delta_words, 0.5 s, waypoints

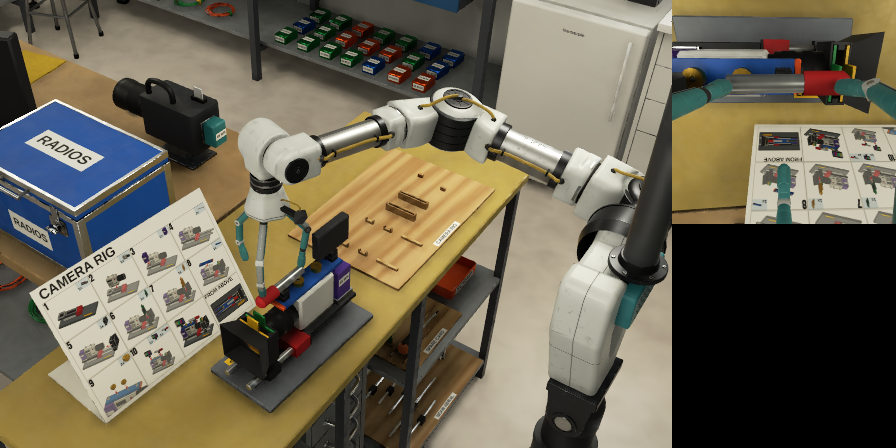R -123 1076 1155, -2 100 -3, -93 -3 -37, 115, tips 0 -64 200, 55 31 200, -56 32 199. Base. Camera 1300, 0 64 77, 100 -1 0

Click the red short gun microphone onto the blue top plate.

R left 7 up 4 tipaway 2 open 29t500484500i515509500m487507500 B500500500
